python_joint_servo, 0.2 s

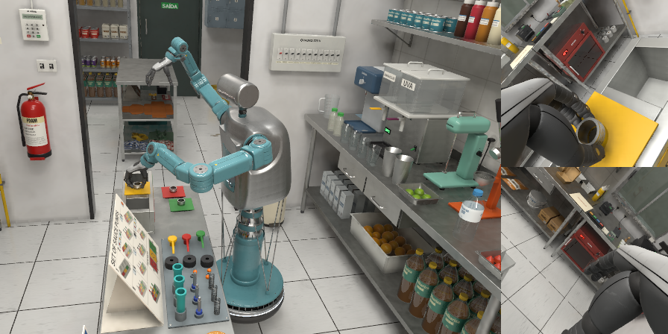R joints 149 70 -81 95 -84 110 -154, 403 -408 487, 0 0 -100, 100 0 0, 96, tips 15 -12 123, 21 106 124, 4 106 125. L joints 88 23 -80 92 57 -67 45, 580 22 133, -3 -4 -100, -90 44 1, 28, tips 15 -24 124, 25 -68 125, 6 -67 125. Torso joints 263. Base. Camera 731 1739 1039, -34 -84 -42, -94 34 8
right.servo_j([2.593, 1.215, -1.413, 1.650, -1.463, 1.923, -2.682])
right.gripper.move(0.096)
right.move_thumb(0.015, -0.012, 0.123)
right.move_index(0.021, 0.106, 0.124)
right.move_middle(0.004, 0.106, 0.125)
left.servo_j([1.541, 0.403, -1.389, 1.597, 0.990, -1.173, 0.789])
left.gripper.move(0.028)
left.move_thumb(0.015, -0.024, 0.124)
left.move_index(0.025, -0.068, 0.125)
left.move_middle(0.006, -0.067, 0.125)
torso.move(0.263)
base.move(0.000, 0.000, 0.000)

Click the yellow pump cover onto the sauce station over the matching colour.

left.servo_j([1.524, 0.403, -1.397, 1.595, 0.968, -1.159, 0.793])
left.gripper.move(0.014)
left.move_thumb(0.018, -0.050, 0.116)
left.move_index(0.022, -0.055, 0.122)
left.move_middle(0.005, -0.055, 0.121)
